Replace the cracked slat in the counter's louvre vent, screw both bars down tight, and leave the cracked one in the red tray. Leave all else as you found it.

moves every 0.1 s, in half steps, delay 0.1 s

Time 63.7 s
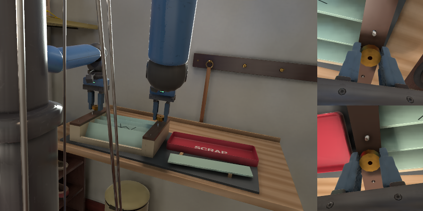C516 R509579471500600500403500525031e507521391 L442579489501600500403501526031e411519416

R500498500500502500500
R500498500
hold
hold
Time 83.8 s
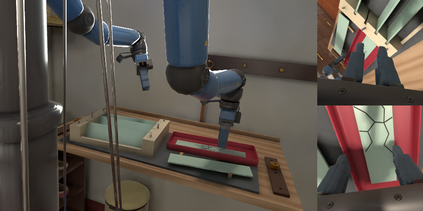C516 R566586447499600501525500597079e515522382 L493552488527582449496554584022e436493450

R477494401499494499500
R477494404499492499500
R481496422499494499500
R485498444499496499500
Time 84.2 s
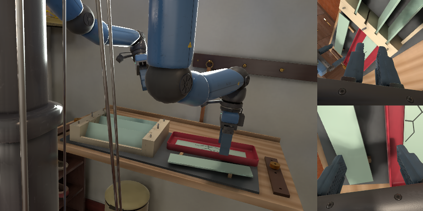C516 R561585426500600501520499598083e503523368 L493552487527582449496554584022e436493450

R493498470
hold
hold
hold
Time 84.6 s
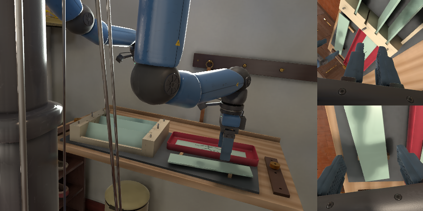C516 R559584421500600500519500598083e501523366 L492552487527582449496554584022e436493450

hold
hold
R499522499500500500492
R500546500
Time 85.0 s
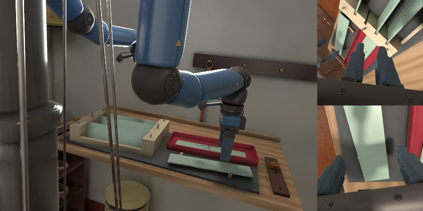C516 R559586421500600500519500598083e501523366 L492552487527582449496554584022e436493450

R500550503
R500542503
R500534500
R499528499
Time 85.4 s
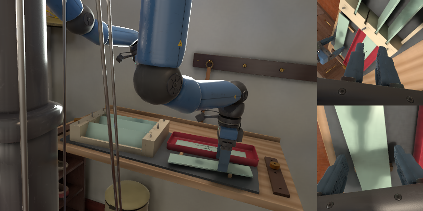C516 R559595421500600500519500598075e502523367 L493552488527582449496554584022e436493450

R499516499
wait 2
R500500500500500500460
R500500500500500500460
R500498500500500500460
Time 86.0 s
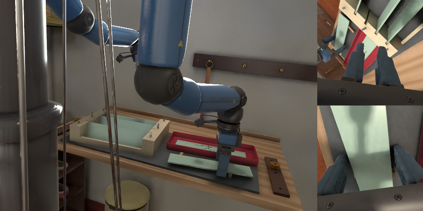C516 R559599421500600500519500598075e502523367 L493552487527582449496554584022e436493450

hold
R500500500500500500460
R500500500500500500460
R500500500500500500490
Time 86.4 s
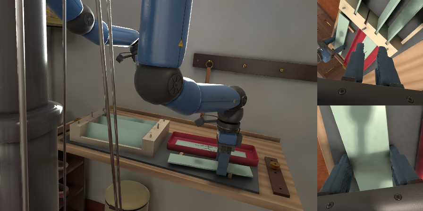C516 R559598421500600500519500598060e502523367 L493552487527582449496554584022e436493450

R500500500500500500490
R500500500500500500490
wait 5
R500484500
R499466501501500501500
R487446513507498501500
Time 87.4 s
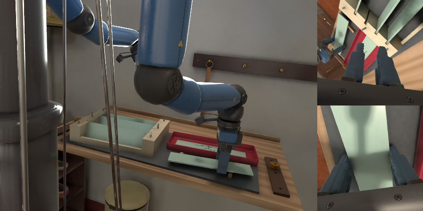C516 R559595421500600500519500598060e502523367 L493552488527582449496554584022e436493450

R471434530514498500500
R450446551524496498500
R433464571534492497500
R426474578538492498500
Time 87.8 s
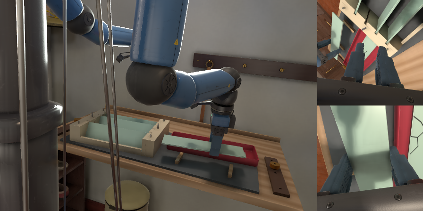C516 R549584432501598517515483597060e497522360 L493552487527582449496554584022e436493450

R424474580538492498500
R424472583538492498500
R426472581541490498500
R424472580541490498500
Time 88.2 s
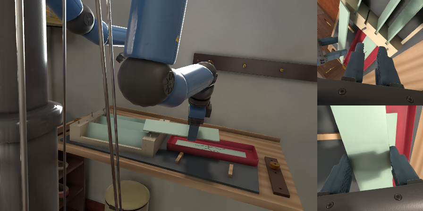C516 R533578449501590544508456589060e497521351 L493552488527582449496554584022e436493450

R423472578540492500500
R423470578538492498500
R423470578538492498500
R423470578540490497500
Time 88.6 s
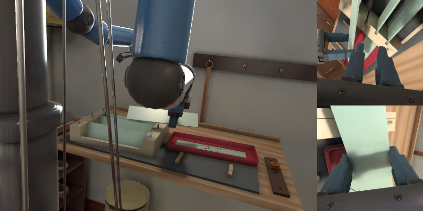C516 R516571466500574568503432574060e502520348 L492552487527582449496554584022e436493450

R427470577538490498500
R438474563531492500500
R452480546524494498500
R473490524514498500500
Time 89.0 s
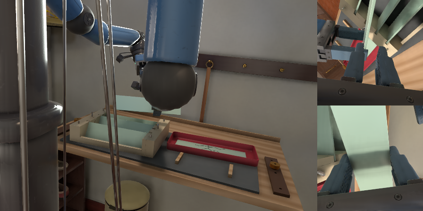C516 R503566480496556583497417556060e507521352 L493552488527582449496554584022e436493450

R490496507
hold
R500498500
hold
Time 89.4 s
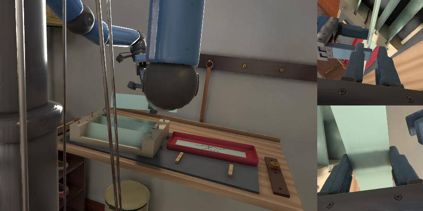C516 R501566481496554584498416554060e507521353 L493552487527582449496554584022e436493450

hold
hold
R501500501
hold
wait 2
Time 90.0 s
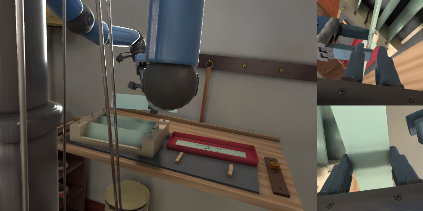C516 R502566481496554584498416554060e507521353 L493552488527582449496554584022e436493450

L498516490500500500497
L500530480500500500497
L501532479
L501528482
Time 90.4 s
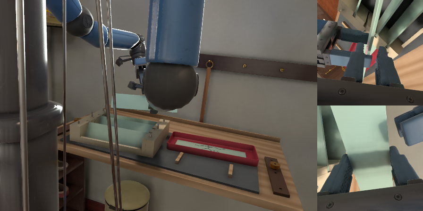C516 R502566481496554584498416554060e507521353 L493557484527582449496554584019e435495447

L500524483
L500520486
L500512492
L500504497
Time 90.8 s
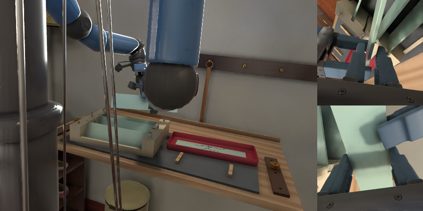C516 R502566481496554584498416554060e507521353 L493561482527582449496554584019e435497446

hold
L500498500500500500481
hold
hold
L500500500
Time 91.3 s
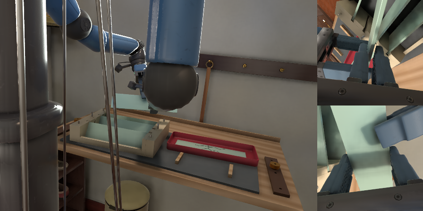C516 R502566481496554584498416554060e507521353 L493561482527582449496554584006e435497445

hold
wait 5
R500496497
hold
hold
